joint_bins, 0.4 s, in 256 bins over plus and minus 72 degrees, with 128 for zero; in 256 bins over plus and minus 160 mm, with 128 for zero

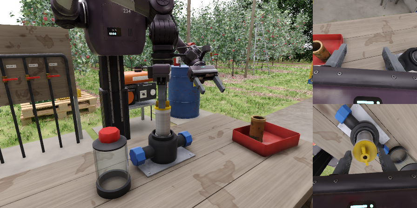R joints 105 1 -123 71 -63 24 -74, 547 -4 206, 0 -1 -100, 82 -57 1, 56. L joints -8 51 -14 125 -16 -43 -122, 530 222 218, 82 -15 -56, -18 -98 0, 76. Torso joints 806. Base. Camera 1039 -282 362, -85 44 -28, 46 89 -2

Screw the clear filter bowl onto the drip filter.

128 128 128 128 128 128 128 36 128 128 128 128 128 128 128 175 128 128 128 128
